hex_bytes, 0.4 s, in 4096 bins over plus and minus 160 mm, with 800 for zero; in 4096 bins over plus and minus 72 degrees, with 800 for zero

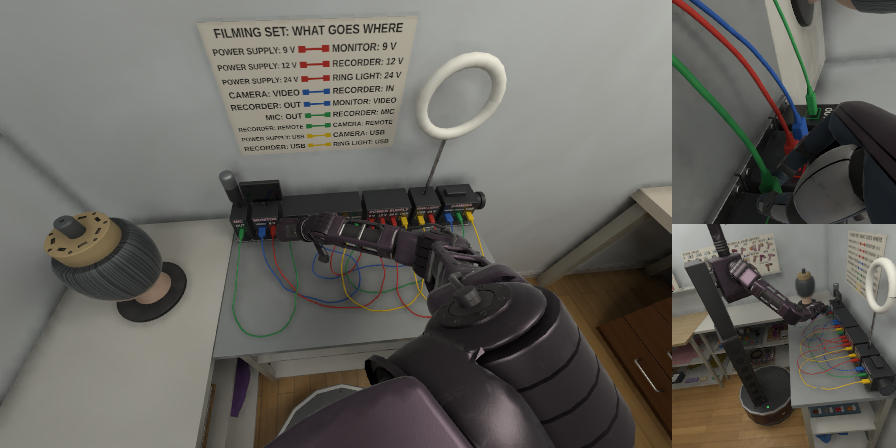R -139 643 462, -11 79 61, -99 -5 -12, 2, tips 13 29 105, 13 49 106, 5 37 56, -9 35 49, -18 34 45. Base. Head -35 52. Camera 701, 0 79 61, 100 0 0

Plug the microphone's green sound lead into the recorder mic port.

7FA7FF802800800800FFF7F68287E780D7D37EA8008017F28028067FB7FA8007F1800800800800800
